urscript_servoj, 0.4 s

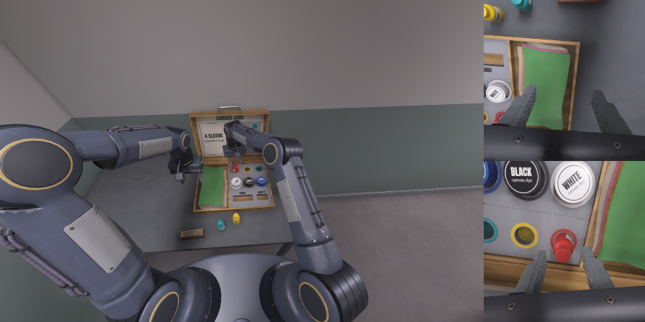R joints -18 74 3 44 -23 70 14, 630 5 112, 0 0 -100, -25 97 0, 44. L joints -20 23 -12 105 -18 57 20, 436 180 233, 1 0 -100, 0 100 0, 69. Torso joints 569. Base. Head -3 49. Camera 52 -3 780, 66 -3 -75, -5 -100 0
servoj([-0.3199, 1.2969, 0.0528, 0.7638, -0.4084, 1.2277, 0.2481]) # right
rq_move(154) # right
servoj([-0.3541, 0.4057, -0.2170, 1.8299, -0.3222, 0.9864, 0.3410]) # left
rq_move(96) # left
set_torso([0.569])
set_base([0.000, 0.000, 0.0000])
set_head([-0.0494, 0.8505])

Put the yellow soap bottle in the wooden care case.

servoj([-0.3845, 1.0702, 0.0243, 1.1812, -0.4003, 1.0638, 0.4410]) # right
rq_move(145) # right
set_head([-0.0473, 0.8510])
